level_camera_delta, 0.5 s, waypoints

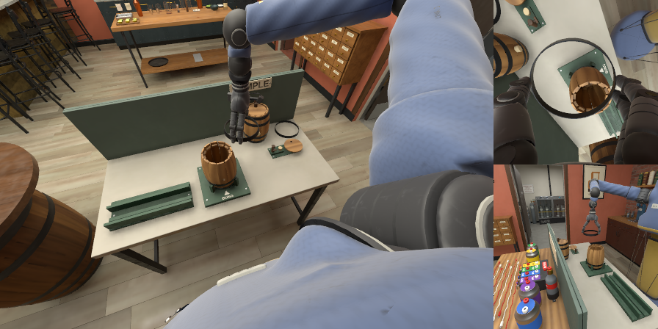R -25 522 621, -1 100 0, -22 0 -98, 147, tips 0 -91 177, 15 79 179, -15 79 179. Base. Camera 884, 0 79 62, 100 0 0

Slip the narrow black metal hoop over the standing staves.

R405534464499547499485t500526507i500479503m500478503 B500500500
